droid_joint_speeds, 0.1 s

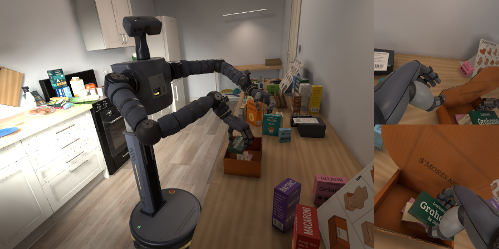R joints 63 25 -70 100 34 -84 62, 581 -54 967, 0 -2 -100, 100 7 0, 56, tips 15 12 125, 21 83 126, 4 82 126, -13 82 122, -28 79 109. L joints 85 59 -101 101 58 -13 98, 628 161 1056, 17 -83 -53, -98 -21 1, 27, tips 15 -26 125, 21 -68 125, 4 -68 125, -13 -68 121, -27 -70 109. Torso joints 744. Base. Camera 842 -834 1401, -52 77 -38, 85 52 -10

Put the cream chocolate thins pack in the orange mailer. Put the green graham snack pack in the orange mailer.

[-0.11, -0.05, -0.06, -0.19, -0.12, 0.20, -0.03, 0.57, 0.000, 0.000, 0.000, 0.000, 0.000, 0.000, 0.000, 0.000, 0.000, 0.000, 0.000, 0.000, 0.000, 0.000, 0.000, 0.00, -0.01, 0.00, 0.00, 0.00, -0.01, 0.00, 0.72, 0.000, 0.000, 0.000, 0.000, 0.000, 0.000, 0.000, 0.000, 0.000, 0.000, 0.000, 0.000, 0.000, 0.000, 0.000, -0.002, 0.000, 0.000, 0.00]
